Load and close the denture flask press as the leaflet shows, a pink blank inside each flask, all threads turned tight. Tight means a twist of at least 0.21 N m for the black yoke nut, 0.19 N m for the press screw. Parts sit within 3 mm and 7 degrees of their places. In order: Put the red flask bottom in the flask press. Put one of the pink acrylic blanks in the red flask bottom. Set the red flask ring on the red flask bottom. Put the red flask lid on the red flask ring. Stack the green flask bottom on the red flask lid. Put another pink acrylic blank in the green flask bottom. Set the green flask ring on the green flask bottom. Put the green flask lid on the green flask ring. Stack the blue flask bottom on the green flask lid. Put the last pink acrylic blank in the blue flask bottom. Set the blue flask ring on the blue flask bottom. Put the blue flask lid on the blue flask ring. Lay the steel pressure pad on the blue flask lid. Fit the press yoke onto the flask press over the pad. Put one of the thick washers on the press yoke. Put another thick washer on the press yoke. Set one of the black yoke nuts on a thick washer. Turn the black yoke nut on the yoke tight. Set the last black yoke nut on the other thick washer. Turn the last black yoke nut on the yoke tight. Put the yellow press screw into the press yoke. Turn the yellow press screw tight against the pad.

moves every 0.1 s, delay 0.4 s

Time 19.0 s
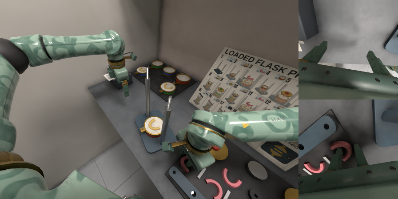C544 R528611286500600500464500593030e597536270 L464592361500600500549500413102e402531323

hold
R499500500500500500493
hold
hold
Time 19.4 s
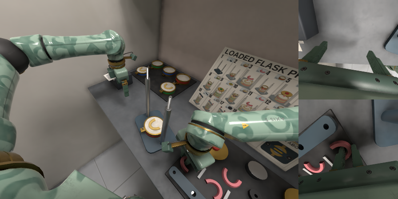C544 R528610286500600500464500593017e597535270 L464592361500600500549500413102e402532323

hold
hold
hold
R501486500
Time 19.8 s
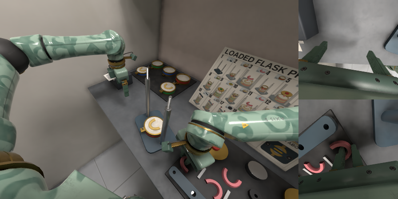C544 R528611286500600500464500593017e597535270 L464592361500600500549500413102e402531323

R502472502500499500500
R507466508500495500500
R514468516500490500500
R522470525499486500500
R526471531499483500500
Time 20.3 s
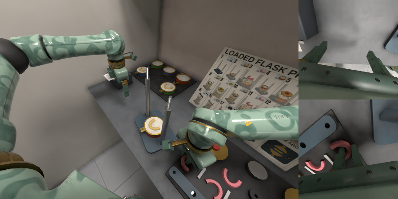C544 R529605286500600500463500593017e597532269 L464592361500600500549500413102e402531323

R523472532500482500500
R517473532501482500500
R507475531500482500500
R498476529500481499500
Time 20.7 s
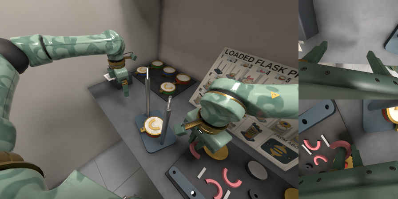C544 R537592296500600499446500584017e601522264 L464592361500600500549500413102e402532323

R487477529501481499500
R477478527501482500500
R468479526500482500500
R463480525500481500500
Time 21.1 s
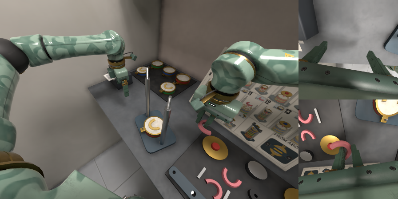C544 R541581309500600499425500567017e598515265 L464592361500600500549500413102e402531323

R459481519501481500500
R458482511501482500500
R458483500501482500500
R459485490501482500500
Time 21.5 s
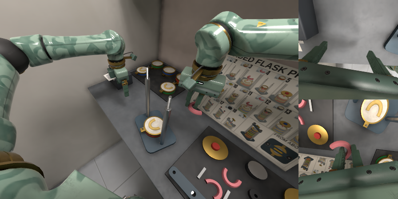C544 R528572320500600499410501544017e582510272 L464592361500600500549500413102e402531323

R461489483500483500500
R465493481500485500500
R475505485500489501500
R485518491500494501500
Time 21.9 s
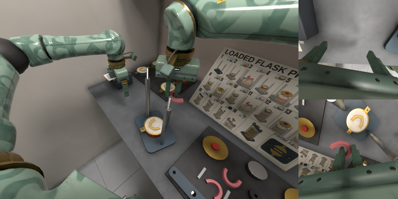C544 R510565321500600500402500518017e567506276 L464592361500600500549500413102e402531323

R494534495499497500500
R499545498500499500500
R500550499
R501550499
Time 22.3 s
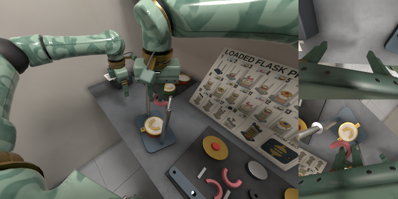C544 R499567315500600500400500501017e561507278 L464592361500600500549500413102e402532323

R500541499
R500530499
R500515499
R500505499
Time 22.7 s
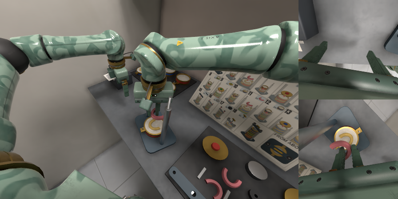C544 R499587315500600500400500501017e562518281 L464592361500600500549500413102e402531323

hold
hold
hold
hold
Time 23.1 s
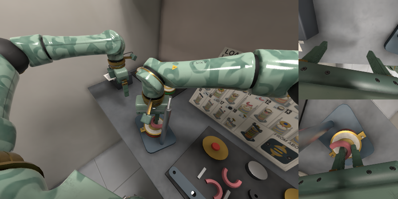C544 R498596315500600500400500501017e562523283 L464592361500600500549500413102e402531323

hold
R501498499
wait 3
R495503502
R491506504500501500500
R492508503
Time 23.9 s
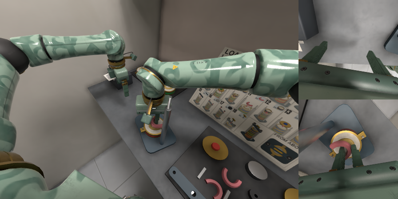C544 R499595315500600500400500501017e562523283 L464592361500600500549500413102e402532323

R497509501500500500500
R500509500
R501508499e502508501
R500505499e501507501
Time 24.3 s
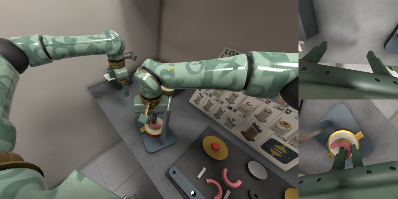C544 R496598316500600500400500502017e559525283 L464592361500600500549500413102e402531323

hold
hold
hold
R500501500500500500510
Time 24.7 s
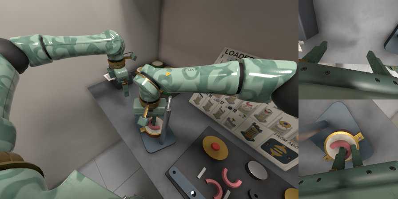C544 R496601316500600500400500501017e559527284 L464592361500600500549500413102e402532323

hold
hold
hold
R500492499
R500479499
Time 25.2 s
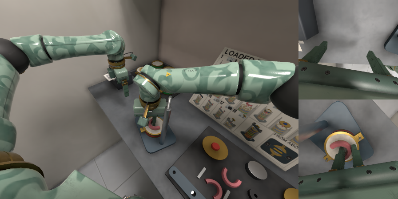C544 R496601316500600500400500501027e559528284 L464592361500600500549500413102e402532323

R500464500
R500454500
R499448500
R499447499
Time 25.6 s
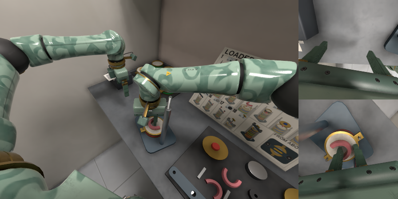C544 R496597316500600500400500501027e559525283 L464592361500600500549500413102e402532323

R501450500
R503455500500501500500
R511467500
R523481501500501500500
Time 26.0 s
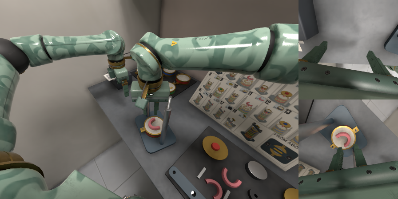C544 R496577316500600500400500501027e559513280 L464592361500600500549500413102e402532323

R535494502500503500500
R544505503499505500500
R547517503499507500500
R544526504500510500500
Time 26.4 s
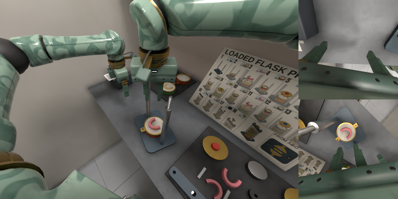C544 R501562317500600500400500502027e562505276 L464592361500600500549500413102e402532323

R541531505500512499500
R540533505500512499500
R538535505500512500500
R537537504500512500500
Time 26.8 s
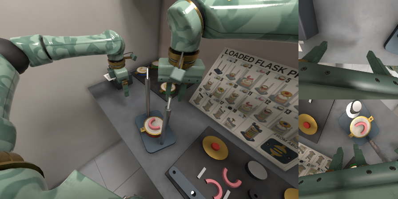C544 R520568318499600500401499513027e577508274 L464592361500600500549500413102e402532323

R534538503500512500500e523525495
R532539502500512500500e521527495
R528535501500510500500
R522528501500508499500
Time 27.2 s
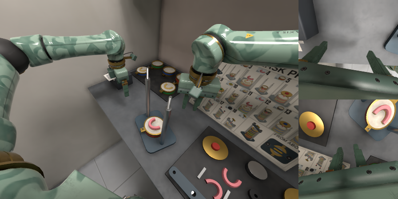C544 R536583321500600500405500530027e589516271 L464592361500600500549500413102e402532323

R513518500500505499500
R505507500 L499500499
R501500500501501500500
hold
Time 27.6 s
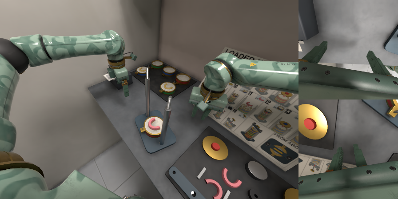C544 R548598322500600499410500544027e596526270 L464592361500600500549500413102e402532323

hold
B500501497
B501503488
B503507474
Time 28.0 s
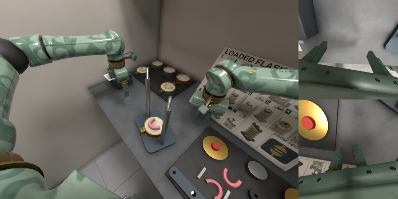C544 R550600322500600500412500547027e597527269 L464592361500600500549500413102e402532323

B504511460
B506514449
B507517439
B508519431
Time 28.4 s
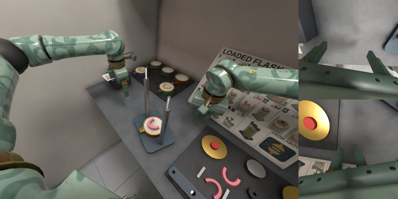C544 R550600322500600500412500547027e597527269 L464592361500600500549500413102e402532323

B508520426
R500500499 B509521424
B509521424
B508520427
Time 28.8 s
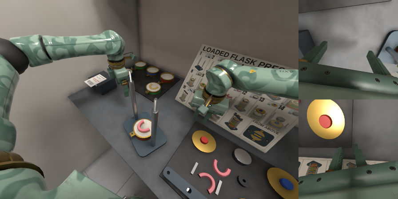C544 R550600322500600500412500547027e597527269 L464592361500600500549500413102e402532323

B507518433
B507516441
B506513452
B504510464
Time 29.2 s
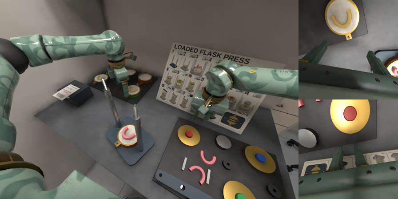C544 R550600322500600500412500547027e597527269 L464592361500600500549500413102e402532322

B502506477
B501502490
hold
hold
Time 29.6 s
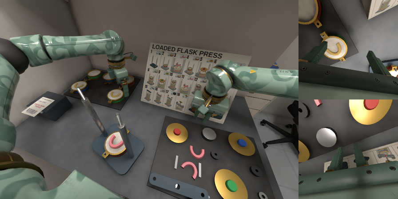C544 R550601322500600500412500547027e597527269 L464592361500600500549500413102e402531322

hold
L496500513
L493501528
L491502540
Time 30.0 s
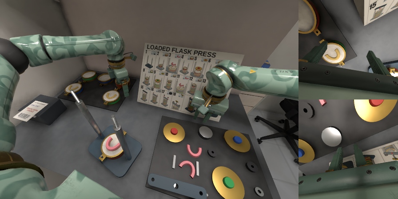C544 R550600322500600500412500547027e597527269 L464592361500600500549500413102e402532323

L489502547500500500506
L488502551
L488502550
L490503543
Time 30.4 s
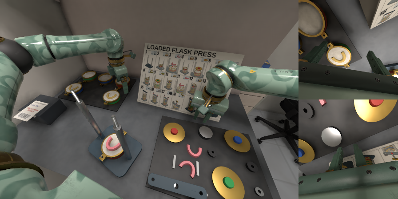C544 R550600322500600500412500547027e597527269 L461593371500600500549499413102e406533325

L492505534
L495510520
L498515508
L500511502
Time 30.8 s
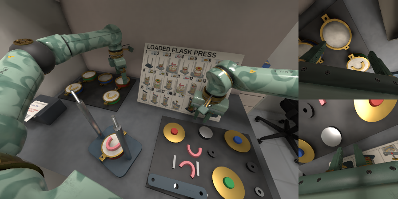C544 R550600322500600500412500547027e597527269 L457594392501600499549499413108e419536330

hold
L500499500
hold
L500500500
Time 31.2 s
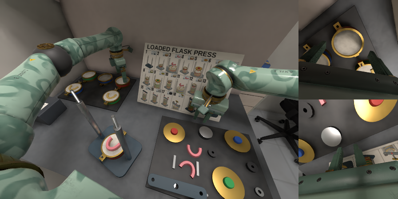C544 R550600322500600500412500547027e597527269 L456599397501600500549499413108e425539331

L500508500
L500517500500500501500
L500520500
L500518500
L500514499
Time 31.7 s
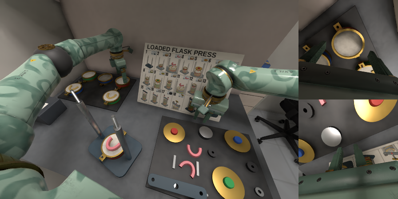C544 R550600322500600500412500547027e597527269 L456600398501600500549500413108e426540331

L500510499
hold
hold
hold
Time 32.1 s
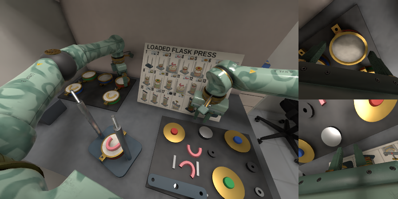C544 R550600322500600500412500547027e597527269 L456608398500600500549500413108e427544331

L500499500500500500460
L500500500500500500460
L500500499500500500460
L500500499500500500490
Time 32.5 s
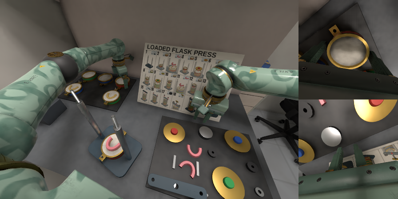C544 R550600322500600500412500547027e597527269 L456610398500600500549500413108e427545331

L500500499500500500490
L500500499500500500490
hold
hold
hold
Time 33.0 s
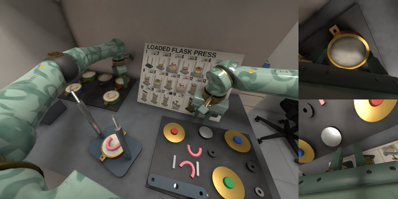C544 R550600322500600500412500547027e597527269 L456610398500600500549500413092e428545331

hold
L500484500
L500469498500501500500e494482500
L501461490500504499500
L503463478500507499500
L504471464500511500500
L504480451500515500500
L504490444499517500500
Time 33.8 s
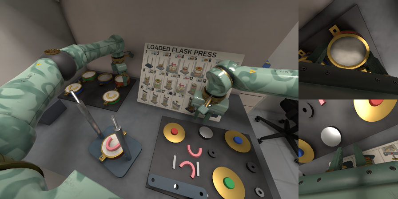C544 R550600322500600500412500547027e597527269 L456602397500600500548500412092e424539331

L504495442499518500500
L504498442499518500500
L503499444499517499500
L503500453499514500500
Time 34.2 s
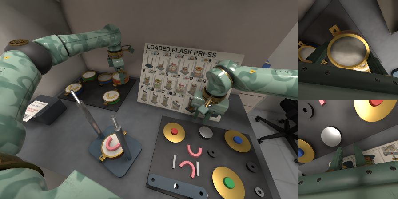C544 R550600322500600500412500547027e597527269 L457592381500600501532501405092e407534325

L502500465499511500500e489496492
L501499481e495497496
L501498493e499499499
hold
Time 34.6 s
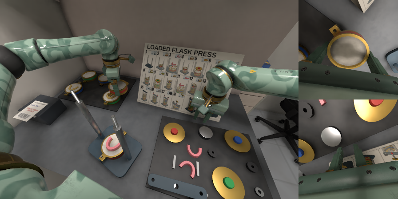C544 R550600322500600500412500547027e597527269 L458592357500600501507501400092e395535319

hold
R500499499 L500498499
R500494499e499493499 L500493499e499499498
R500485499e496483497 L500484499501501500500e500494497
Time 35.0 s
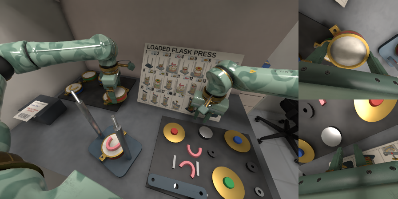C544 R550600322500600500412500547027e597527269 L459592350500600500500500400092e394534318

R500476499501500500500e494474495 L499475498e500486496
R500472498e494472495 L499471498e501482496
R500473499e494473495 L500471499e502482497
R500475500e494475496 L501474500e502482497
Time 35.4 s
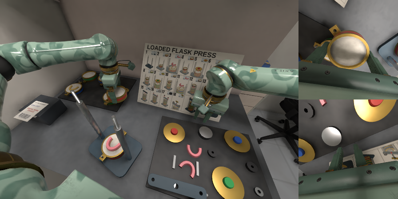C544 R550600323500600500412500547027e597526269 L459592351500600500499500400092e394536318

R500479500e494477496 L501478500e502482497
R500481499e494479497 L500480500e502482497
R500486499e494482498 L500484500e502484497
R500494499499500500500 Le502494499
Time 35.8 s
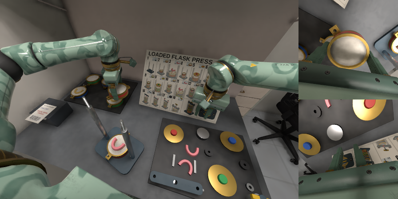C544 R552598326500600500412500547027e596524271 L461590355500600500499500400092e396538320

hold
hold
hold
hold
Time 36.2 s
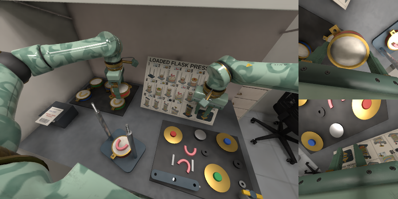C544 R553601330500600500412500547027e595526273 L462593358500600500499500400092e399541322

hold
B494499509
B482497525
B470494543
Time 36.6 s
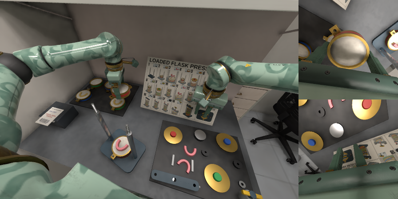C544 R553601329500600500412500547027e594525273 L462593358500600500499500400092e398541322

B462492556
B458490563
B460491558
B466493548
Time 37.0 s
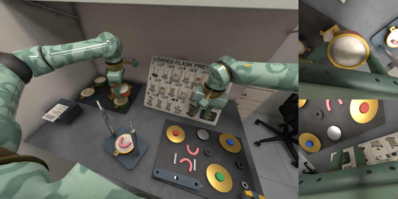C545 R553601329500600499412500547027e594525271 L462593357500600500499500400092e398540321

B477496533
B490499515
hold
hold
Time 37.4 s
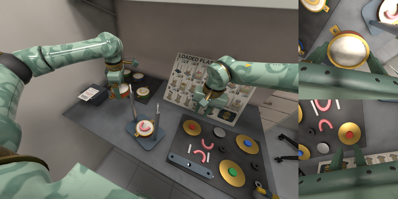C544 R553601329500600500412500547027e595525273 L462593358500600501499501400092e398541322

hold
L499497497500499500500
hold
hold
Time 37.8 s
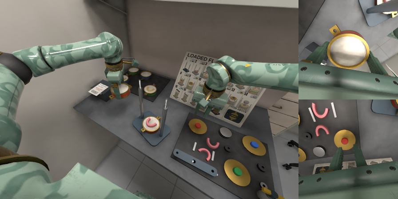C544 R553601329500600499412500547027e594525272 L462593357500600500499500400092e398541321

hold
hold
R500499499 L499498499
hold
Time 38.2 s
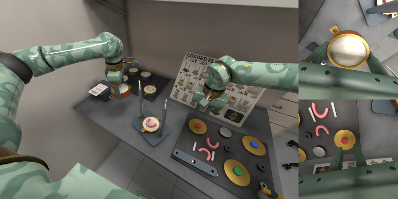C544 R553601329500600500412500547027e594525272 L462593358500600500500500400092e398541322

R502505499500502500500 L501502492500501500500
R506514499500506500500 L504509479500503500500
R510523500500509500500 L506515465500505500500
R512530501500511500500 L508520455500506500500
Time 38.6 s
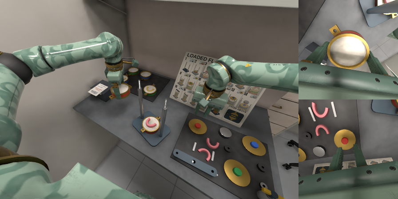C544 R553601329500600500412500547027e594525273 L462593358500600500500500400092e398541322

R510531500500510500519 L514521452500507500500
R506526499501506500500 L523519453499507500500
R502517500 L533514457499507500500
R501508500 L542508463500507500500
